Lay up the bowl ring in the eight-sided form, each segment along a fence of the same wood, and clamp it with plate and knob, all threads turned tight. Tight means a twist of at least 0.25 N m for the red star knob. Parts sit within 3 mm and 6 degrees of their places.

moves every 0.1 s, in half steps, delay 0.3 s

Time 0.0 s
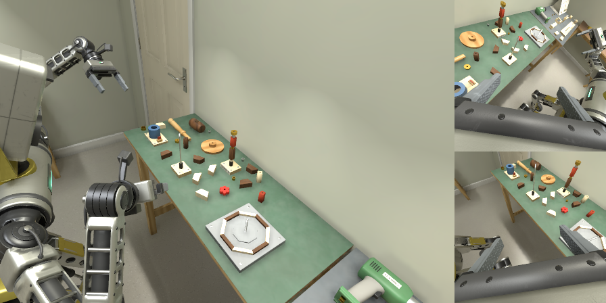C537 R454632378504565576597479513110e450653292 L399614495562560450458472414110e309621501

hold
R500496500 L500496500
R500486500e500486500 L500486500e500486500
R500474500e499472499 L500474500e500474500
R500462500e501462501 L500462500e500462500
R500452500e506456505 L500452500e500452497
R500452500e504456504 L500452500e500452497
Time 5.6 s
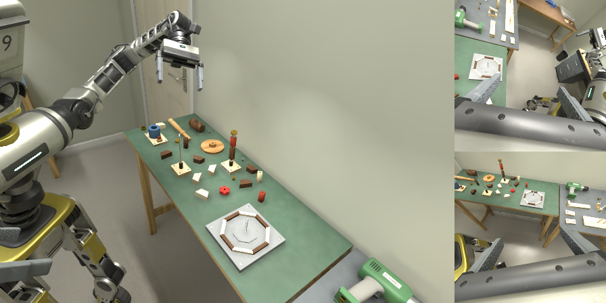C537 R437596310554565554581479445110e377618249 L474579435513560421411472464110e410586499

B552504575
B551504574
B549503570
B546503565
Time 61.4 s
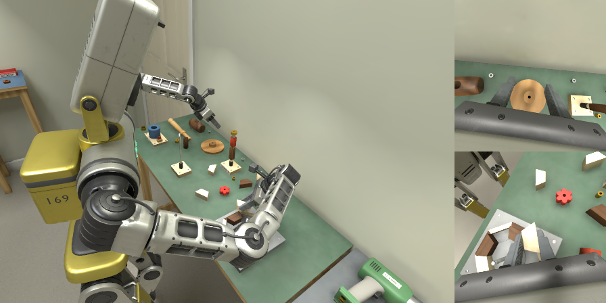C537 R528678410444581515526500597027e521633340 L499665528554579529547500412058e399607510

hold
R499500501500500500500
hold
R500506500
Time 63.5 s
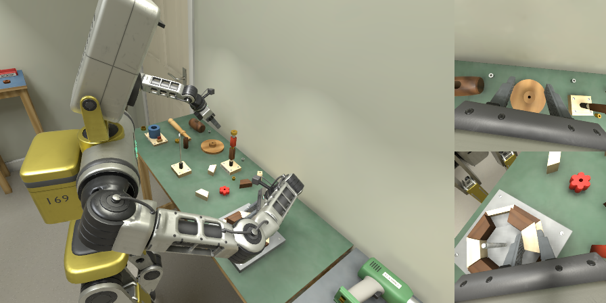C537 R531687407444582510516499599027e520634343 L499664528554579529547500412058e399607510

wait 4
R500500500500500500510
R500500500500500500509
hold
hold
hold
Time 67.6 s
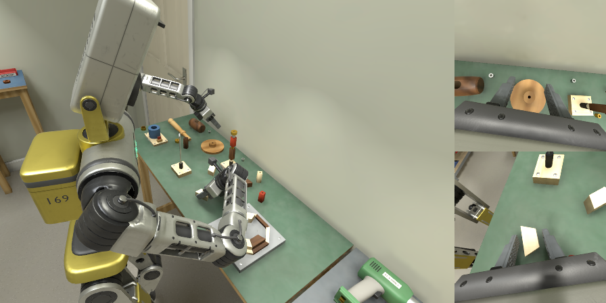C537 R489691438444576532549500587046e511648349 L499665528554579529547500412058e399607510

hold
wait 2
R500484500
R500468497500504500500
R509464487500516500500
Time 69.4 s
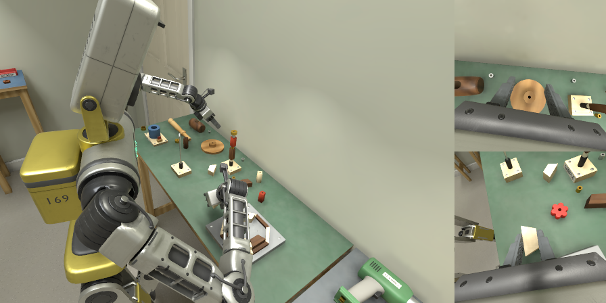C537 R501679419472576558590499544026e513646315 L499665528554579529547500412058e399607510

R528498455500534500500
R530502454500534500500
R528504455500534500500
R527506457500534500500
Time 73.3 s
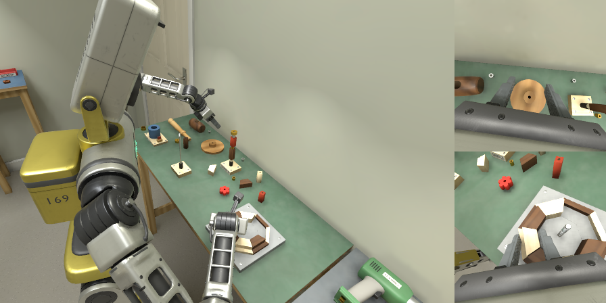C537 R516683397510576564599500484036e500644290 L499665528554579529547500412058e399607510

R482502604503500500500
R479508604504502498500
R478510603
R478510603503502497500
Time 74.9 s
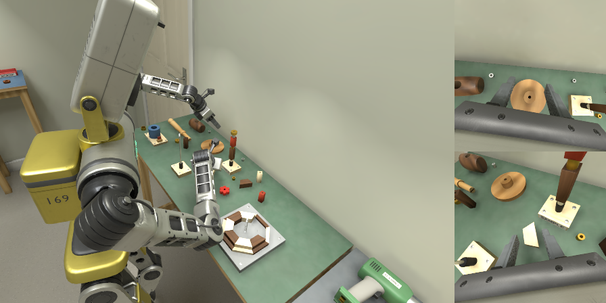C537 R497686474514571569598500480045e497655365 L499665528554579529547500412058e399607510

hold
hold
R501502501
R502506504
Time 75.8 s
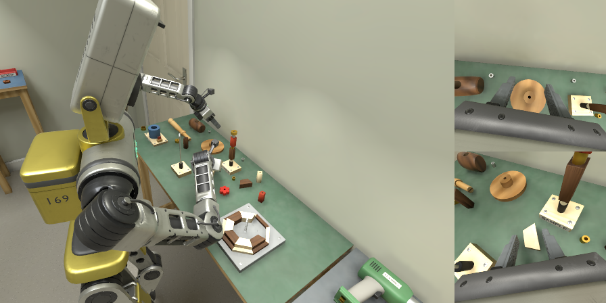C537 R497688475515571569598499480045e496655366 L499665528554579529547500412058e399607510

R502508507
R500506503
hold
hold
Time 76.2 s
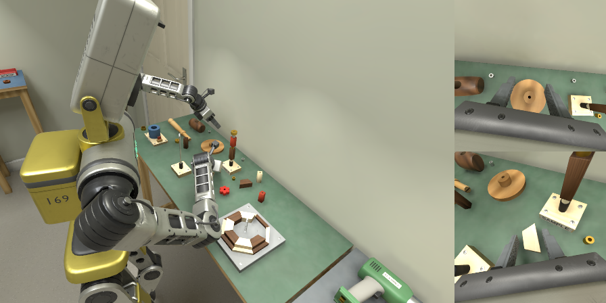C537 R498691477515570569598500479045e495656367 L499665528554579529547500412058e399607510

R500500500500500500469
hold
hold
hold
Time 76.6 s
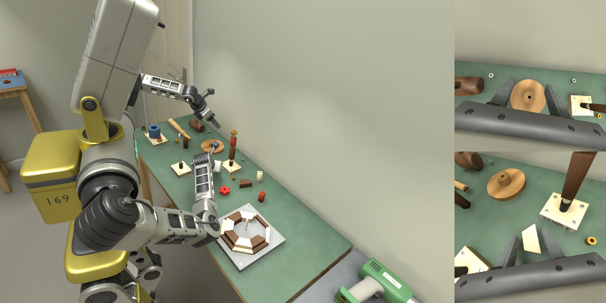C537 R498691477515570569598500479045e495656367 L499665528554579529547500412058e399607510

hold
hold
R500484500e514486502
R503468497e528474499
R513456474e537478478
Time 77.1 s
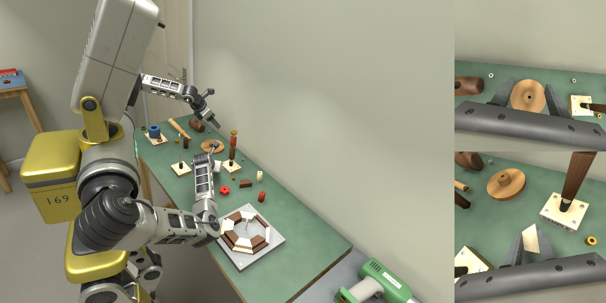C537 R498691477515570569598500479027e495656367 L499665528554579529547500412058e399607510

R524452448500498500500
R534458428
R540468419501498501500
R544480415
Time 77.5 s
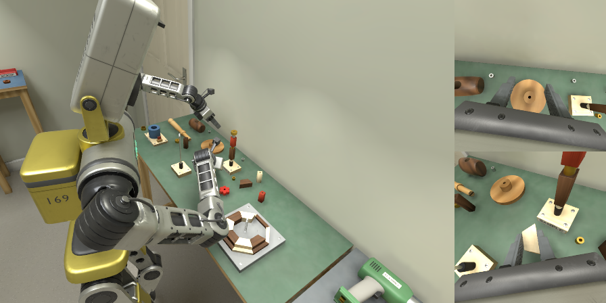C537 R500684473515570569598500479027e500652365 L499665528554579529547500412058e399607510

R549488412500498500500
R549492412
R551494413500498500500
R551496413
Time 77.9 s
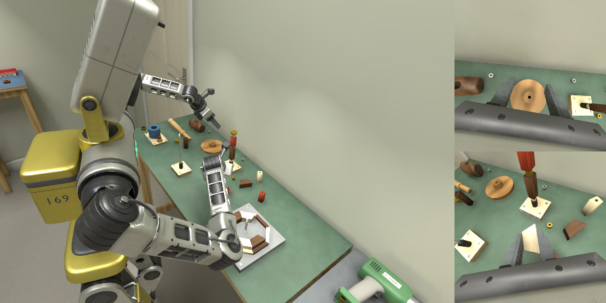C537 R509678455514570570598501480027e509651348 L499665528554579529547500412058e399607510

R552494415
R551494416500498500500
R554494416
R554494416
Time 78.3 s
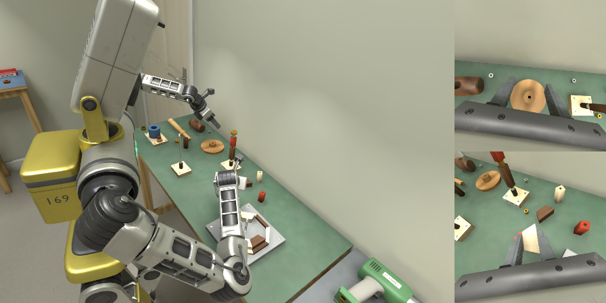C537 R520676436513570570598500481027e513648328 L499665528554579529547500412058e399607510

R555492418499498501500
R555496418
R554500416499498499500
R545506419499498499500
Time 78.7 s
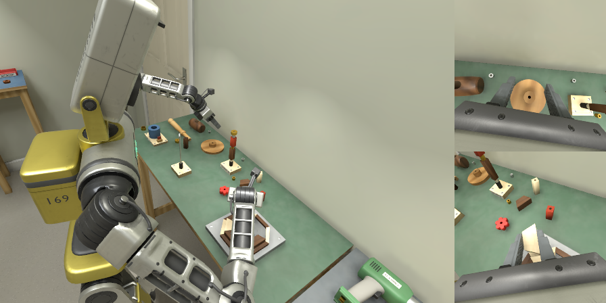C537 R532675417512570571598501482027e513643309 L499665528554579529547500412058e399607510

R537514425
R521522446
R507526466
R501518484
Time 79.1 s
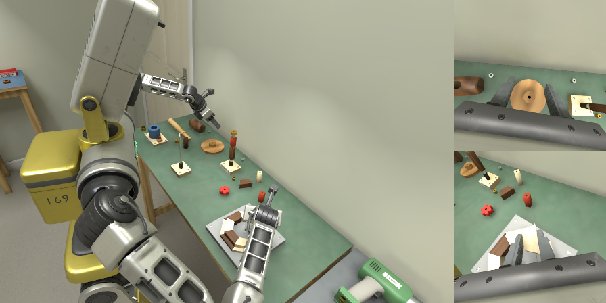C537 R543675399511570570599500484027e509636295 L499665528554579529547500412058e399607510

hold
hold
hold
hold
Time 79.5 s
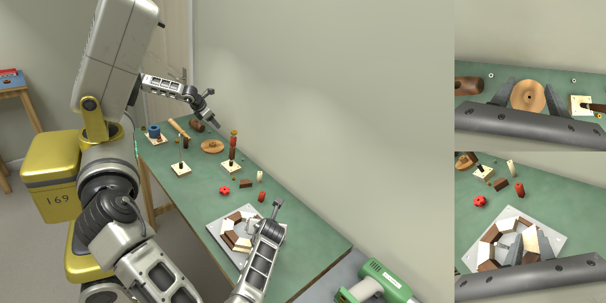C537 R545679392511570570599500484026e506635289 L499665528554579529547500412058e399607510

hold
R499504501
R497510503
R499512501
R500512500
R500512500
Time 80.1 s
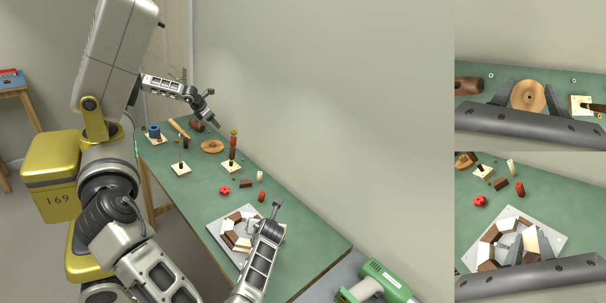C537 R544680392511571570599500484026e506635290 L499665528554579529547500412058e399607510

R500510500
R497510500
R497510500
R497510500
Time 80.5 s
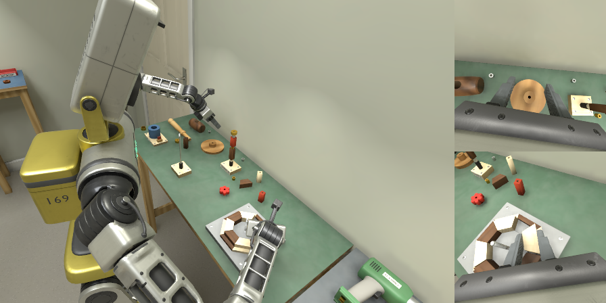C537 R544682393511570570599500484026e505636290 L499665528554579529547500412058e399607510

R500510500
R500510500
R500508500
R500508500
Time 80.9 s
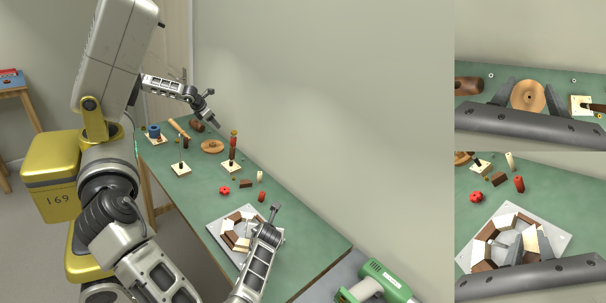C537 R544685393511571570599500484026e505637290 L499665528554579529547500412058e399607510

R501508499
R500506500
R500502500
R500502500499500501500
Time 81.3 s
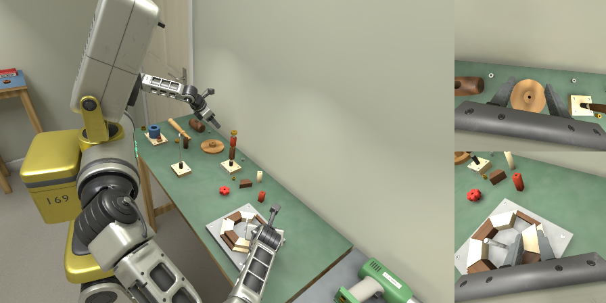C537 R544687393512570570599500484026e505638290 L499665528554579529547500412058e399607510

hold
hold
R500504500500500500510
R500504500500500500509
hold
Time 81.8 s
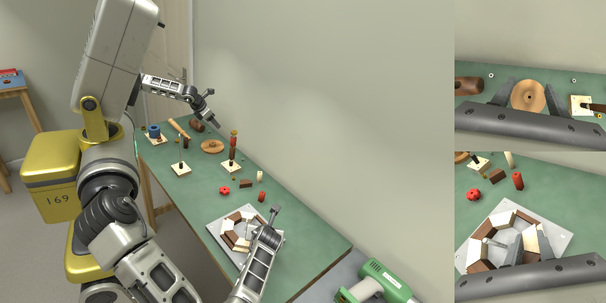C537 R544687392511571570599500484026e505638291 L499665528554579529547500412058e399607510

R500500500
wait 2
R500480500
R503462503500502500500
R519452521497514500500
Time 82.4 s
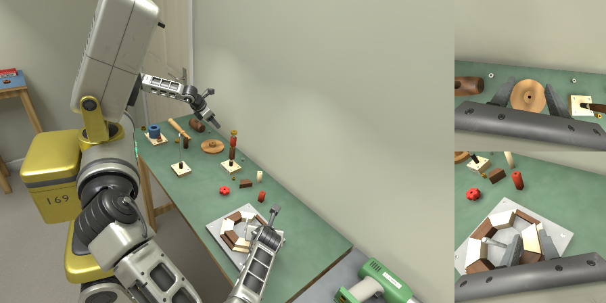C537 R544687392511571570599500484036e505638290 L499665528554579529547500412058e399607510

R528454540497526500510
R518462560497532500500
R500472571497534500500
R484482573499534501500
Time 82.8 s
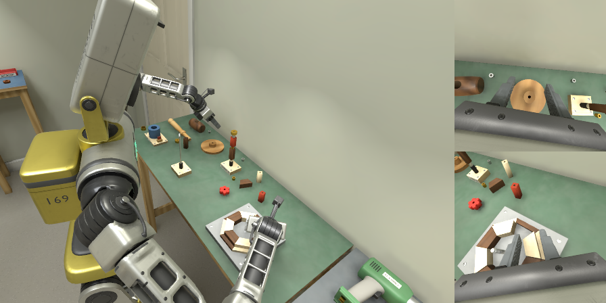C537 R547679395516571568597500477035e506637291 L499664528554579529547500412058e399607510

R474490572499536501500
R471498572499536501500
R474502572499536501500
R474506572497536503500
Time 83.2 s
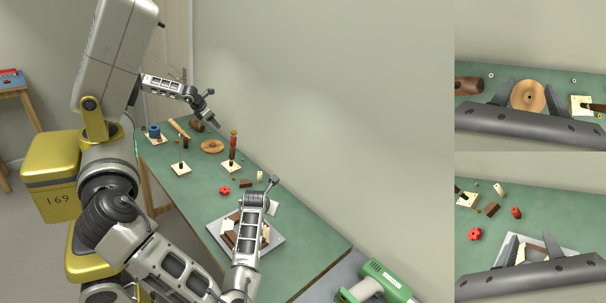C537 R545674411532573561588500453045e512641305 L499665528554579529547500412058e399607510

R476508573497534503500
R477510572499534501500e492506608
R478514573499536501500e498486605
R480518571499534501500e498472605
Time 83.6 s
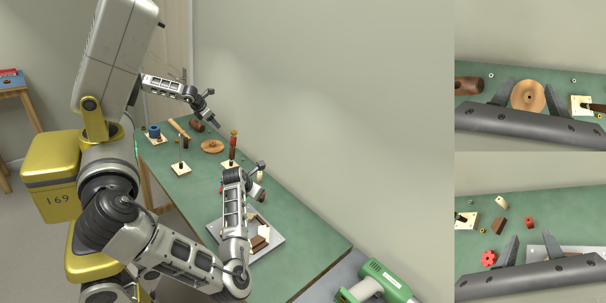C537 R539674427546575548572501431045e513648327 L499665528554579529547500412058e399607510

R483522571499534501500e489468602
R487530567499534501500e479466601
R488538560499532501500e472466594
R493538546500526503500e471472575
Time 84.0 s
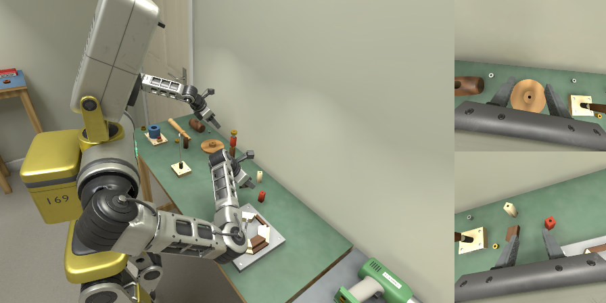C537 R535678443556576534551500414045e511647350 L499665528554579529547500412058e399607510

R500532530500520503500e475480553
R500518514
R499506504500502500500
hold
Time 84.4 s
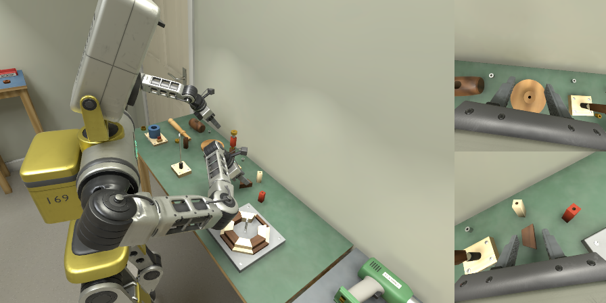C537 R533686455561577520531500405045e506639371 L499665528554579529547500412058e399607510

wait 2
R503504500
R504508501
R504510501501502501500e502494504
R504510501e503492503
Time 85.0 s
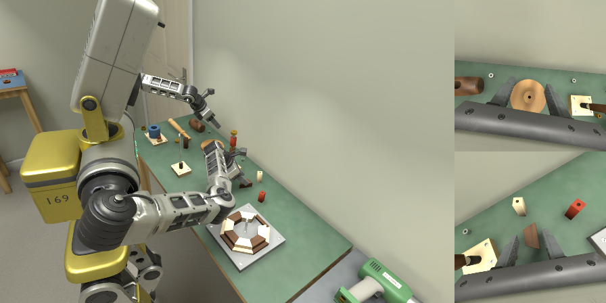C537 R533687456562577518528500404045e504638374 L499665528554579529547500412058e399607510

R506510500e500496503
R506510500e500498503
R506510500e500498503
R504508501e500498503
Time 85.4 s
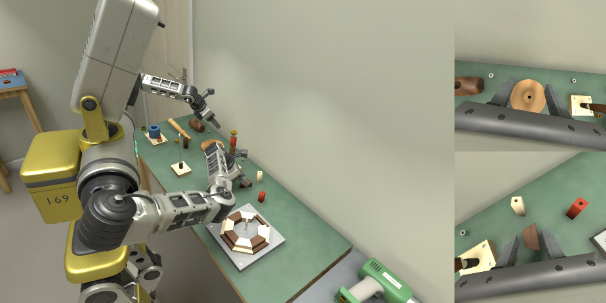C537 R534689456561577518527500404045e504638375 L499665528554579529547500412058e399607510

R501504501
hold
R500500500500500500469
hold
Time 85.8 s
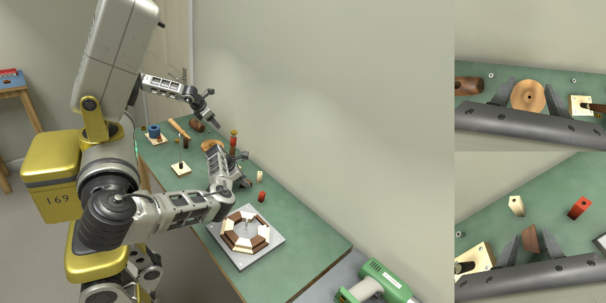C537 R535691456561577518527500404045e504637375 L499665528554579529547500412058e399607510

hold
hold
hold
hold
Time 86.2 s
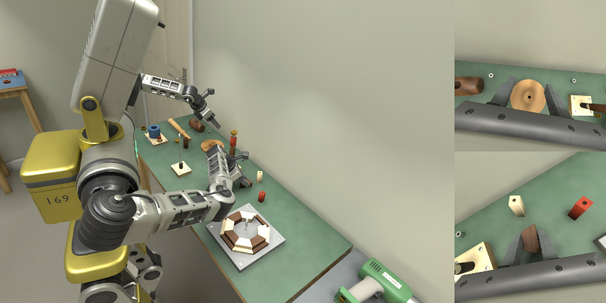C537 R535691456561577518527500404027e504637375 L499665528554579529547500412058e399607510

R500484500e508486500
R500470497500498500500e520470497
R500468489500486500500e537464475
R499474480500472500500e549466450
R498476473500464500500e550472437
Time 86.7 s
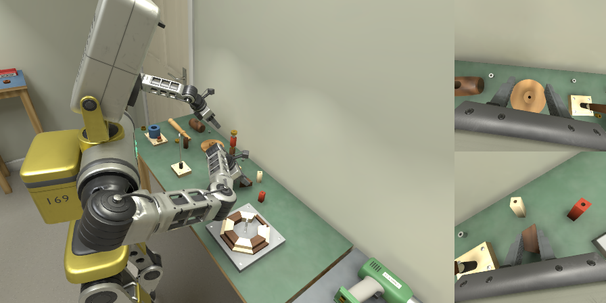C537 R535689456561577518528500404027e504636375 L499665528554579529547500412058e399607510

R496476472500464500500
R498478473500464500500
R498480473500464500500
R500480470500464500500
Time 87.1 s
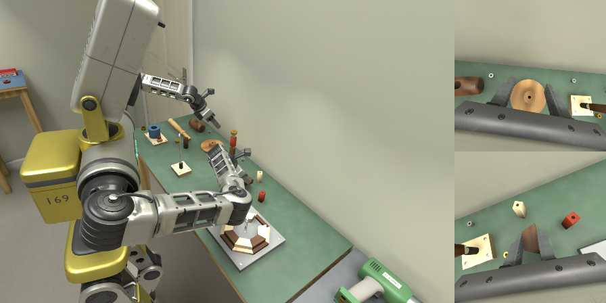C537 R534683452556577531548500412027e514629366 L499665528554579529547500412058e399607510

R502482469500466500500
R503488467500466500500
R505494469499464501500
R509498467499464501500
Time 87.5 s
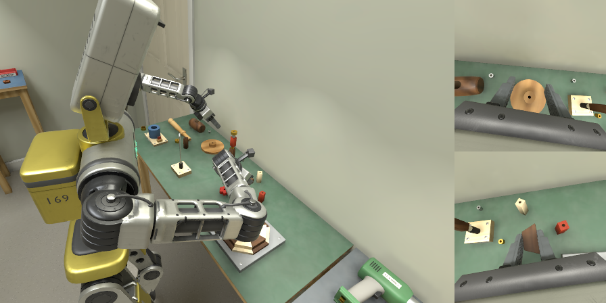C537 R534679445546577545570500428027e521625352 L499665528554579529547500412058e399607510

R510500466500464500500
R507500466500464500500
R503498465500464500500
R502496463500464500500
